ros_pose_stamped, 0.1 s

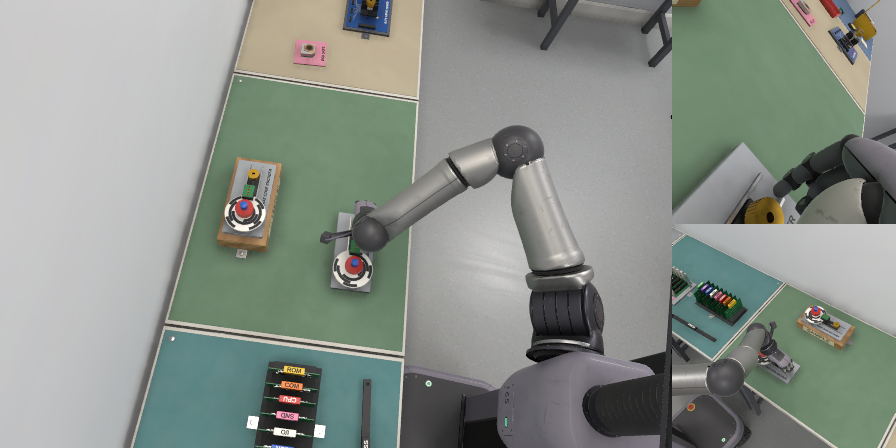R 432 -353 887, 0 1 -100, 8 -100 -1, 20, tips 13 17 104, 13 62 106, 5 37 62, -9 34 55. Base. Camera 475 132 1894, 1 -43 -90, -98 -20 9
pose: {position: {x: 0.4321, y: -0.3528, z: 0.8872}, orientation: {x: -0.999, y: -0.042, z: 0.000, w: 0.003}}
gripper: {position: 0.0199}
thumb: {thumb_x: 0.0130, thumb_y: 0.0169, thumb_z: 0.1045}
index: {index_x: 0.0126, index_y: 0.0621, index_z: 0.1056}
middle: {middle_x: 0.0054, middle_y: 0.0367, middle_z: 0.0624}
ring: {ring_x: -0.0087, ring_y: 0.0338, ring_z: 0.0552}
base: {forward: 0.0000, left: 0.0000, turn_left: 0.000}

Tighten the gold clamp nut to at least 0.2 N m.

pose: {position: {x: 0.4321, y: -0.3514, z: 0.8875}, orientation: {x: -0.944, y: -0.330, z: 0.001, w: -0.001}}
gripper: {position: 0.0197}
thumb: {thumb_x: 0.0128, thumb_y: 0.0173, thumb_z: 0.1044}
index: {index_x: 0.0125, index_y: 0.0619, index_z: 0.1057}
middle: {middle_x: 0.0047, middle_y: 0.0368, middle_z: 0.0623}
ring: {ring_x: -0.0087, ring_y: 0.0339, ring_z: 0.0547}
base: {forward: -0.0001, left: 0.0001, turn_left: 0.000}
